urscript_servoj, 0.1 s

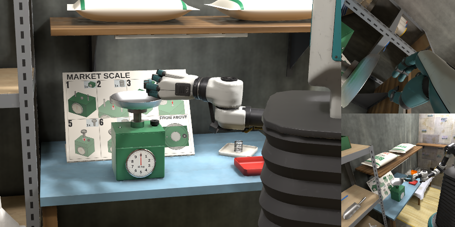R joints -13 20 106 -70 -15 -1, 489 -336 294, 69 -72 3, 72 69 0, 25, tips 15 27 124, 24 67 126, 6 67 125, -10 40 66, -22 39 60. Torso joints 433. Base. Camera 62 1148 620, 24 -94 -26, -97 -25 1
servoj([-0.2227, 0.3514, 1.8460, -1.2228, -0.2535, -0.0185])
rq_move(190)
set_thumb([0.015, 0.027, 0.124])
set_index([0.024, 0.067, 0.126])
set_middle([0.006, 0.067, 0.125])
set_ring([-0.010, 0.040, 0.066])
set_little([-0.022, 0.039, 0.060])
set_torso([0.433])
set_base([0.000, 0.000, 0.0000])

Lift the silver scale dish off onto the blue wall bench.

servoj([-0.2150, 0.3142, 1.8901, -1.0465, -0.3692, 0.2051])
rq_move(189)
set_index([0.024, 0.067, 0.125])
set_ring([-0.009, 0.040, 0.066])
set_little([-0.021, 0.039, 0.060])
set_base([0.000, 0.000, 0.0007])
